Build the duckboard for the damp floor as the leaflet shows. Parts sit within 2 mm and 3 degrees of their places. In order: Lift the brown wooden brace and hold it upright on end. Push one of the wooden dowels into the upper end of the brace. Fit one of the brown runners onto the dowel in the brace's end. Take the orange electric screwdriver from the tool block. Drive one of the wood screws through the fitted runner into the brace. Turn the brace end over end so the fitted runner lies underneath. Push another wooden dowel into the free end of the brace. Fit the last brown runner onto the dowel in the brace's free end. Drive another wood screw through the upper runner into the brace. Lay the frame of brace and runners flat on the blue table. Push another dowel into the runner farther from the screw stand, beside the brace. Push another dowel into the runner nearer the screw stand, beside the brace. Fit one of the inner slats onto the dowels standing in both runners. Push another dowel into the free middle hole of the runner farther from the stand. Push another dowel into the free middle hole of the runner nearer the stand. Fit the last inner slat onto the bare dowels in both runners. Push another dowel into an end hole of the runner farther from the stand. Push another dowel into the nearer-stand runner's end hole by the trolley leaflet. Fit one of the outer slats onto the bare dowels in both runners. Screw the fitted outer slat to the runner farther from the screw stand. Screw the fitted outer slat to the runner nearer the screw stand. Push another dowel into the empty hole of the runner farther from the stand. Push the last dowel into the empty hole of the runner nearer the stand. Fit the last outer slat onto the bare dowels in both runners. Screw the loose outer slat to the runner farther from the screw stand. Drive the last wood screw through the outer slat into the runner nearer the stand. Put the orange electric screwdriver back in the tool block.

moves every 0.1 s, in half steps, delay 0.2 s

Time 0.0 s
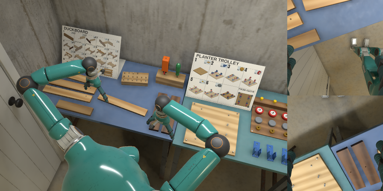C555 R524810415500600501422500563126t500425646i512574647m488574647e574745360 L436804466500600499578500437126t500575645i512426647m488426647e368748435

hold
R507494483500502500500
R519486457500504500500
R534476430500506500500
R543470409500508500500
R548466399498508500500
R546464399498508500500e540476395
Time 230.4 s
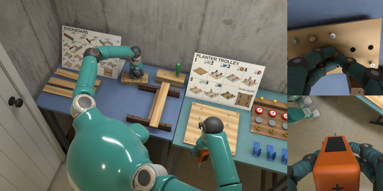C555 R565773365502600502596497528035t500475644i512527646m488528646e571735293 L487857541500600500596500473000t500509645i512492647m488497645e431768502

L519418480499504501500
L546438455501510504500e518460495
L574472430504514504500t500496498e544472495
L591488415506516506500t500498499i500505498m500498500
L589490417506516506500t500499499
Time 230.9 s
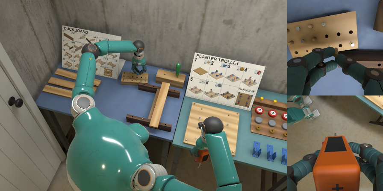C555 R565773365502600502596497528035t500475644i512527646m488528646e571735293 L497841532498600502595502467000t500509645i512492647m488497645e434759501

L582498421504516504500
L570506431503514503500
L542520460501508501500
L515534487
L500528500
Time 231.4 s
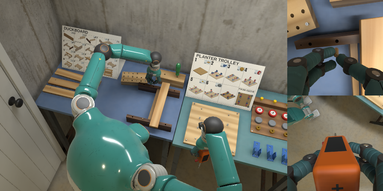C555 R566773365502600502596497528035t500475644i512527646m488528646e571735293 L516841513495600506590507456000t500510645i512492647m488495645e449759499

L499510501500500500500
hold
hold
L495504511500500497500
L489508523499500496500
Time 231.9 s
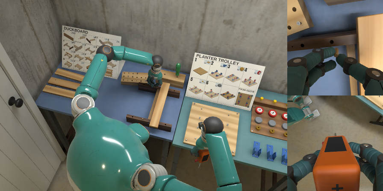C555 R565773365502600502596497528035t500475644i512527646m488528646e571735293 L516845513495600507589507456000t500510645i512492647m488495645e450760499

L489512520499500496500
L495514511499500496500
L500512503
L500510500
L500508500
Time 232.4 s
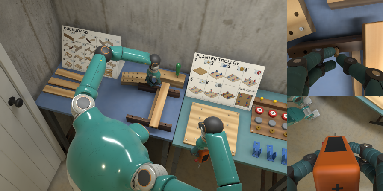C555 R565773365502600502596497528035t500475644i512527646m488528646e571735293 L515848517498600505590504456000t500510645i512492647m488495645e447762500

hold
L500500500
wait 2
L500502500
L500506500i500503499
Lt500499500i500501500
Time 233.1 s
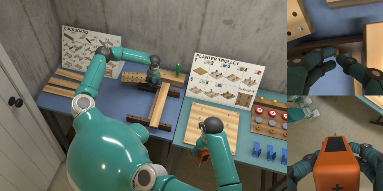C555 R565773365502600502596497528035t500475644i512527646m488528646e571735293 L515849517498600505590504456000t500510645i512492647m488495645e447763500

L500502500t500501500i500499500m500499500
L500498500t500503500i500498500m500497500
L500494500t500504500i500497500m500496500
L500482500t500504500i500496500m500495500
L500472500t500502500i500495499m500496500
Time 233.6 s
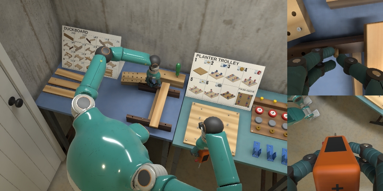C555 R565773365502600502596497528035t500475644i512527646m488528646e571735293 L515849517498600505590504456004t500512645i512490647m488493645e447763500

L500470500t500501500m500496501
L496476501t500501500m500496501
L487484513493500499500i500499500m500497501
L481496523489500497500m500498501
L485508519491500497500
